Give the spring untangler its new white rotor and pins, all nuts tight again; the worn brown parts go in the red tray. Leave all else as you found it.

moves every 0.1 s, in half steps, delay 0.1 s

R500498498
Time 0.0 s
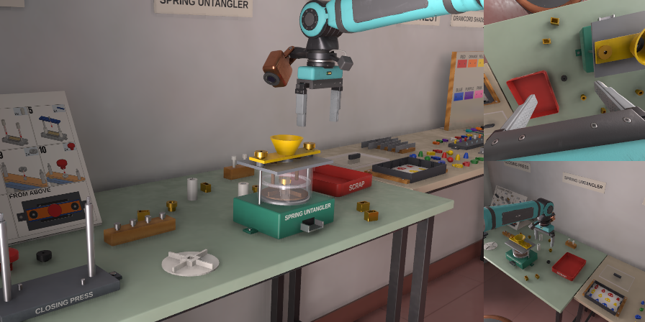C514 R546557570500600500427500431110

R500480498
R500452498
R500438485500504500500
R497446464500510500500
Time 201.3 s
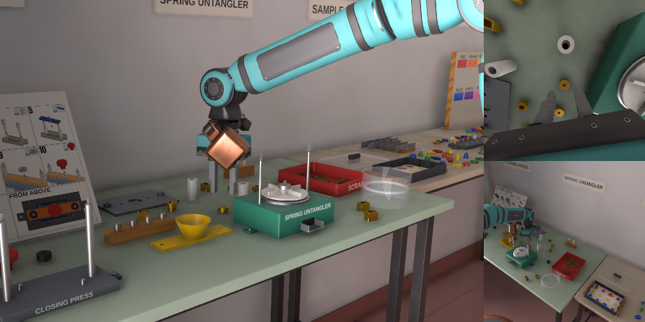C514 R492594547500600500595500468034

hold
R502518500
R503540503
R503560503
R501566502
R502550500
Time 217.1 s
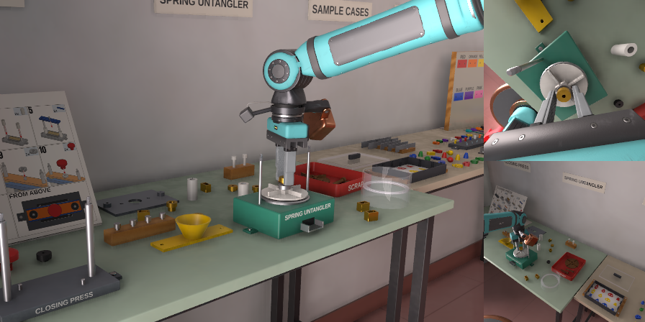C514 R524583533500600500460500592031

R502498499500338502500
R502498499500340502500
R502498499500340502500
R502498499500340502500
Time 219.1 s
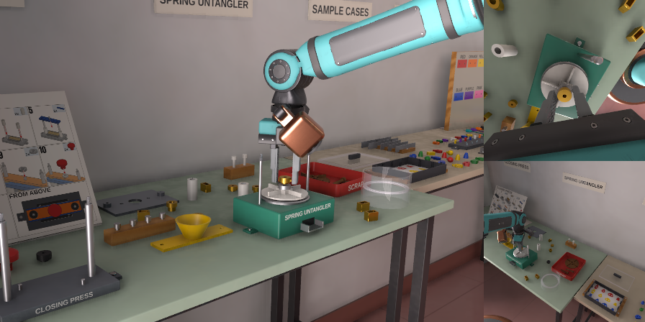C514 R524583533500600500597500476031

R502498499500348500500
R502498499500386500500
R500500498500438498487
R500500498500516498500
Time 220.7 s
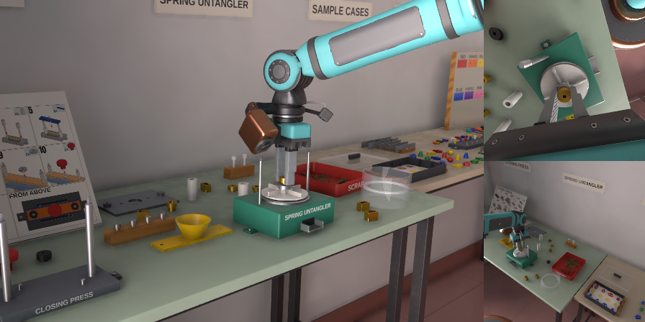C514 R525583533500600499536499407023

R500498500500660500500
R500498500502660500500
R500498500502662499500
R500498500502662499500
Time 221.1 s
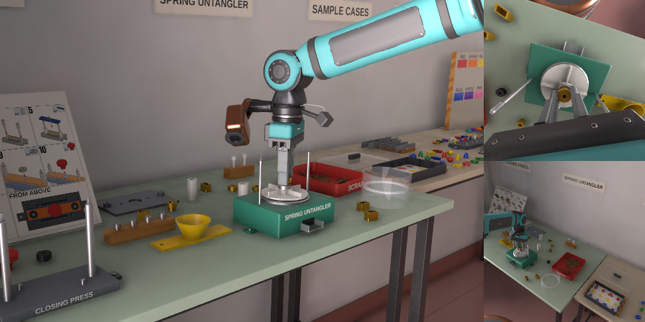C514 R525583533500600499455499410023

R500498500500662500500
R500498502502660500500
R500498502502660500500
R501498502502660499500
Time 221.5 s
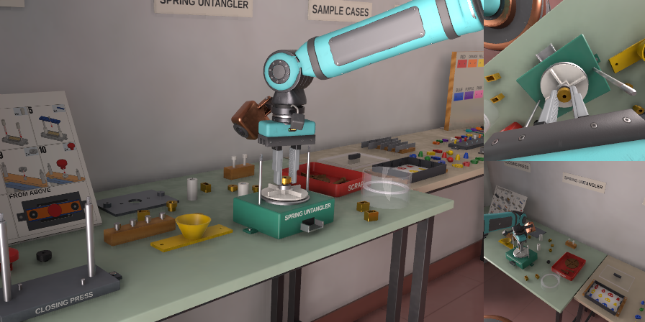C514 R525583533500600499404500473023

R501498502500662498500
R502498500500662498500
R502498500500662498500
R502498500500660498500
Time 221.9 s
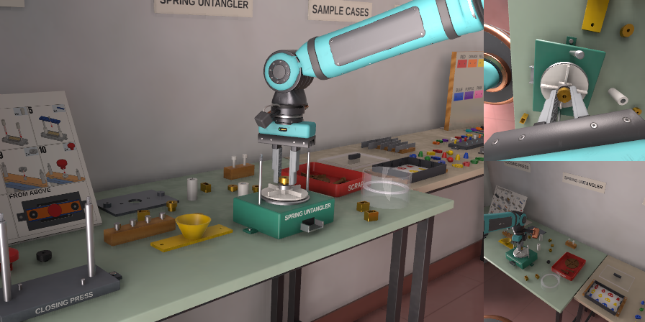C514 R524583533500600499415500553023

R502498500500660498500
R502498500500660498500
R502498500500654498500
R502498500500616500500
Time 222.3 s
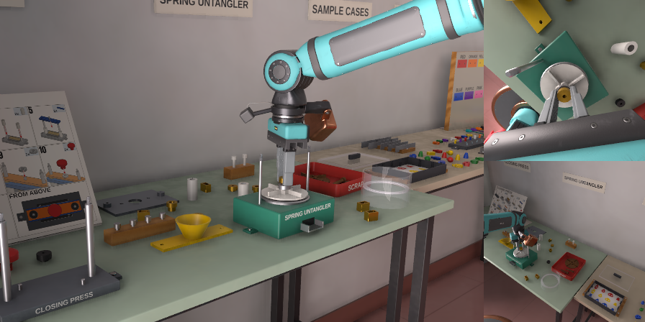C514 R524584533500600500482500598023

hold
hold
hold
R502498500500504500500
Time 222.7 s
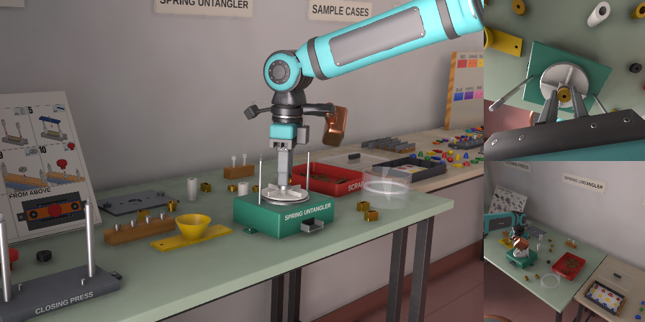C514 R524584533500600500531500595023

hold
hold
hold
R502498500500454500510
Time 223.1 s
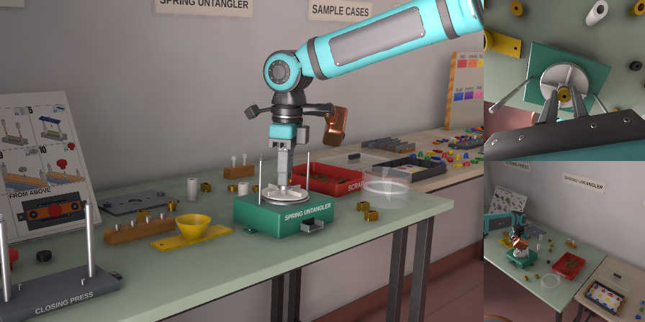C514 R524584533500600500532500595023

R502498500500408500508
R502498500500366500500
R502496499500348500500
R502496499500342500500
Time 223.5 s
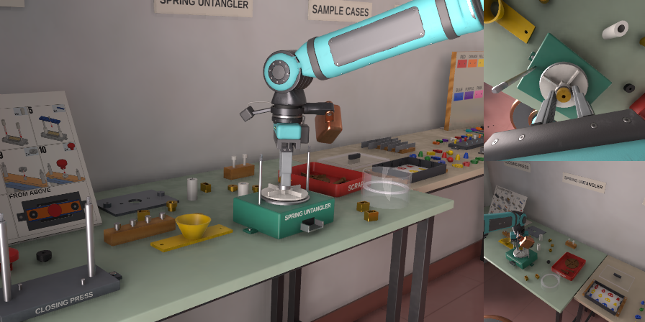C514 R524584533500600500489500599031

R502496499500340500500
R500498498500340500500
R500498498500340500500
R500498498500340502500
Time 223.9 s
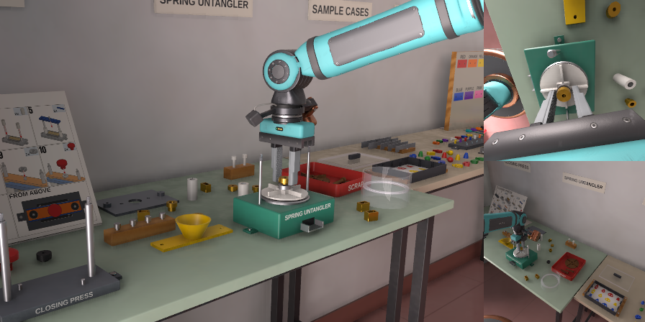C514 R524583533501600500420501560031

R502498499500338502500
R502498499500338502500
R502498500500338502500
R502498500500340502500
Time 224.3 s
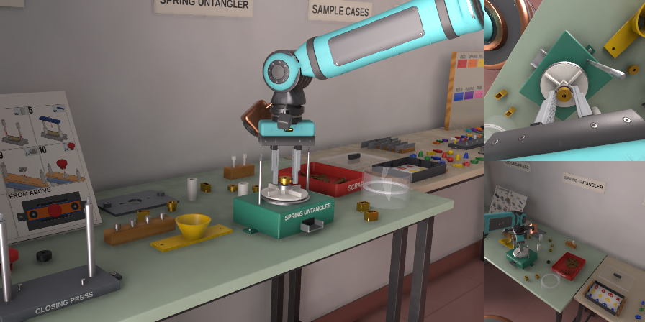C514 R524583533500600500402500480031

R502498500500340502500
R502498499500340502500
R502498499500340500500
R502498499500340500500
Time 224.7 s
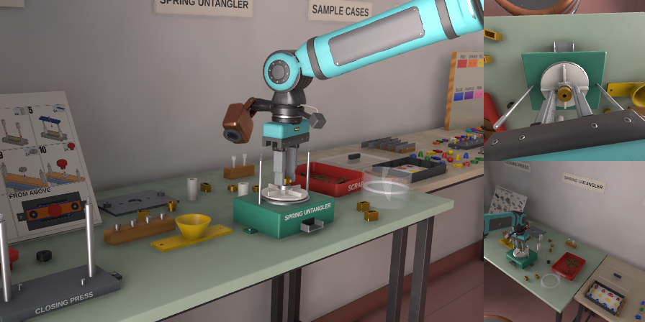C514 R524583533500600500448500414031

R502498500500340500500
R500498500500340500500
R500498500500340500500
R500498498500338500500
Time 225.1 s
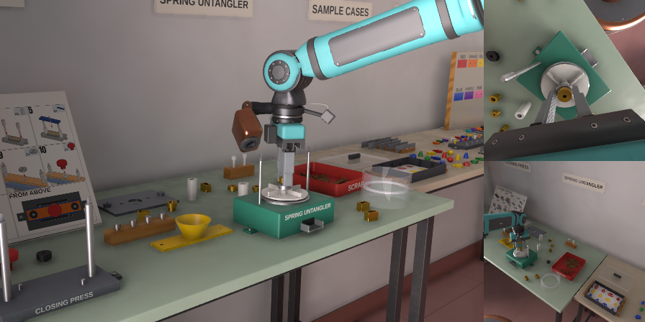C514 R524584533500600500528500404031

R502498499498338500500
R502496499498338500500
R502496500498340500500
R502498500500340500500
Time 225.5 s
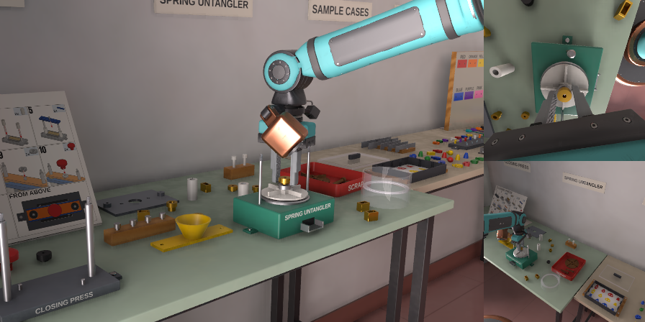C514 R525583533500600500590500457031

R502498500500340500500
R502498499500340500500
R500498498500346500500
R500498498500386500500
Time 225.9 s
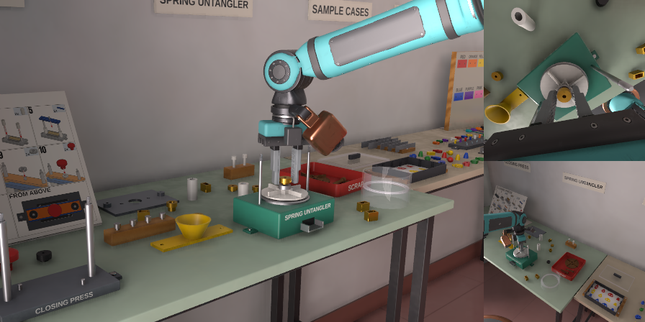C514 R525583533500600500593500537031

R500500498500438500487
R502500500500516500500
R502500500500580500500
R502500500500626500500
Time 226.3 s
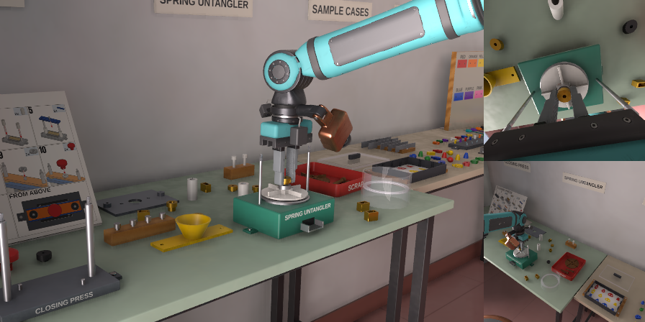C514 R524584533500600500578500563023

R502500500500648500493
R502500499500658500504
R502500499500660500500
R500500498500662500500
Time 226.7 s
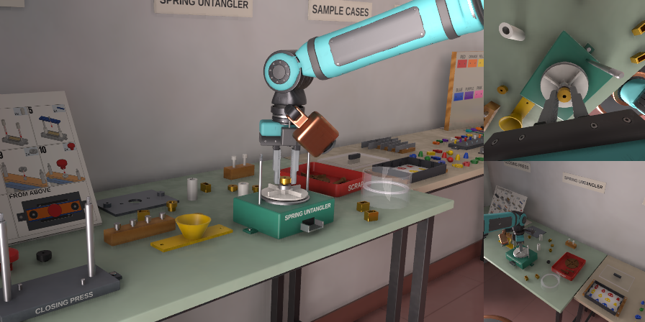C514 R525584533500600500600500495023

R500498500500662500500
R500498500500662500500
R500498500500662500500
R500498500500662500500
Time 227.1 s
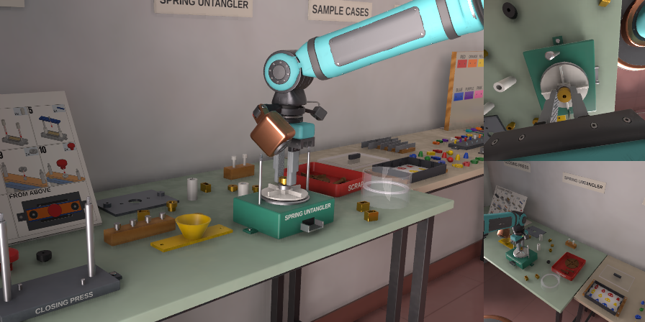C514 R525584533500600500563500422023

R500498500500662500500
R500498500500662500500
R500498500500662500500
R500498500500660500500
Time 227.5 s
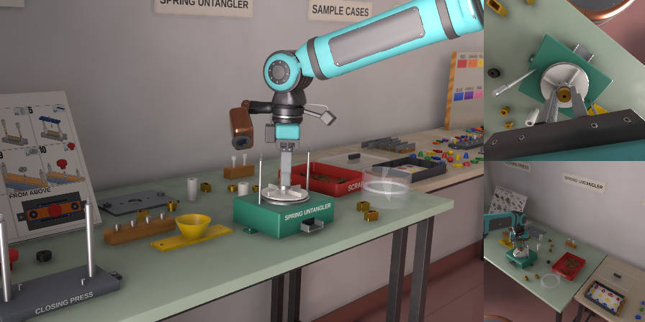C514 R525584533500600500485500401023

R500498500502660500500
R500498500502660500500
R500498500502662500500
R500498502502662500500
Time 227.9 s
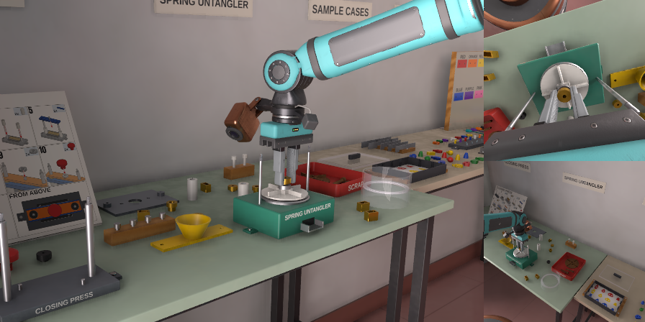C514 R525584533500600499423500436023

R500498502502662500500
R501498502500662498500
R501498502500662498500
R501498502500662498500
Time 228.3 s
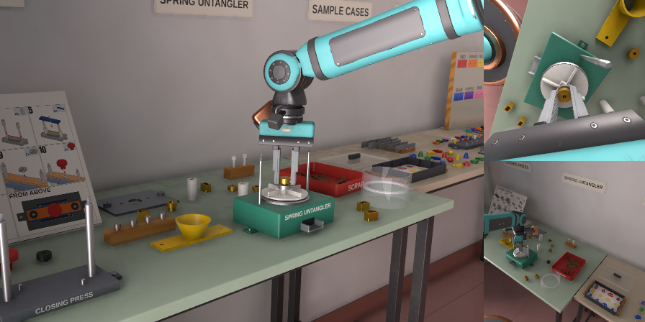C514 R524584533500600499403500524023

R502498500500662498500
R502498500500660498500
R502498500500660498500
R502498500500660498500
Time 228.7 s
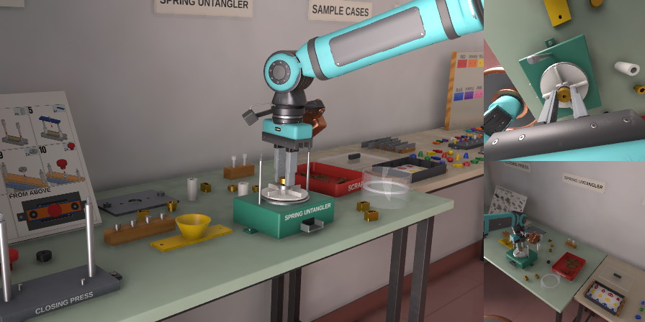C514 R524584533499600500453500588023

R502498500500654498500
R502498500500616498500
hold
R502498500500532500500
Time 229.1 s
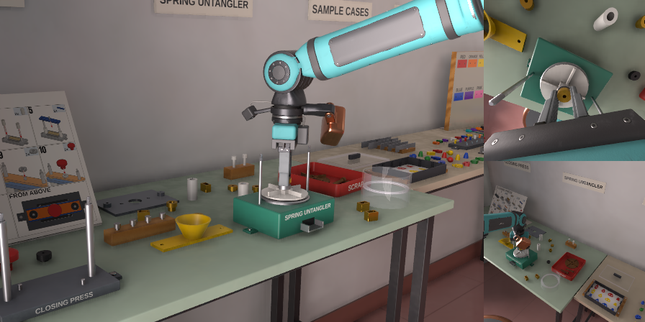C514 R524584533500600500519500598023

hold
hold
hold
hold
